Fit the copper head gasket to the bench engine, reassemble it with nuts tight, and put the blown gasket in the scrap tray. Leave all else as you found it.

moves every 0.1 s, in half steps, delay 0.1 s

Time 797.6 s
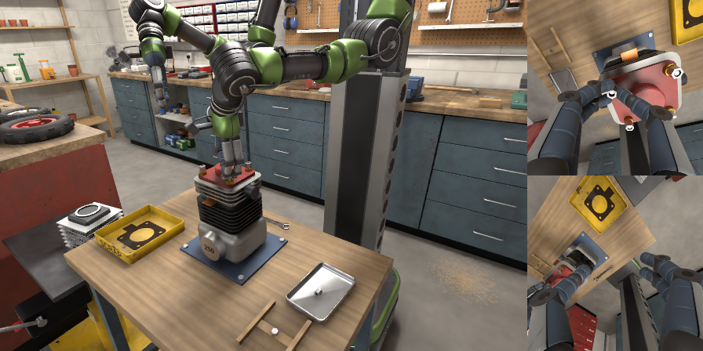C525 R431535458500600500472500596070t500455645i512543647m488543646e494517514 L478567406497600498462501592001t500509645i512491646m488489645e561503435

L507494497503602503500
hold
L504494498500520500500
hold
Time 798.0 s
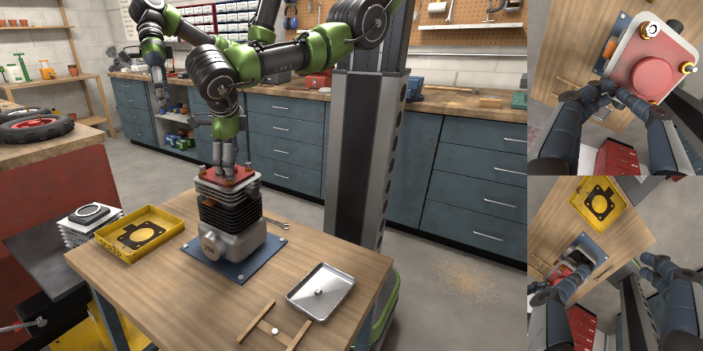C525 R431536458500600500472500596070t500455645i512543647m488543646e494517514 L479567406495600502524499597001t500508645i512492646m488489645e552494430

hold
hold
L504496498498498501500t500494497i500504498m500502499
L501496497498492501500t500501500i500501500m500500501
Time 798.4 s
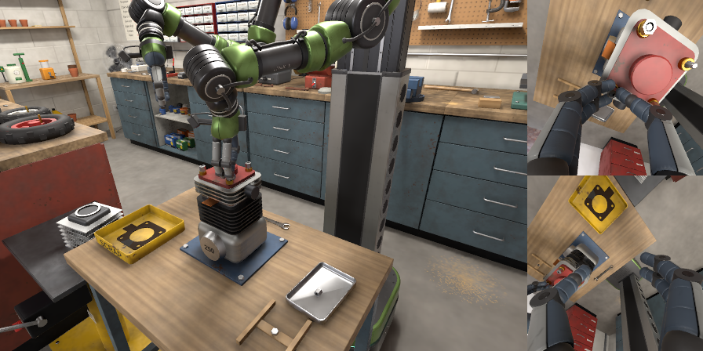C525 R431535458500600500472500596070t500455645i512543647m488543646e494517514 L479567406495600502526499597001t500508645i512492646m488489645e551493430

L502496499500482500500t500502500i500499500m500498500
L502498499500464500500t500502500i500497500m500497500
L501500502499432498500t500502500i500496500m500496500
L501500502499398498500t500506500i500493500m500494500
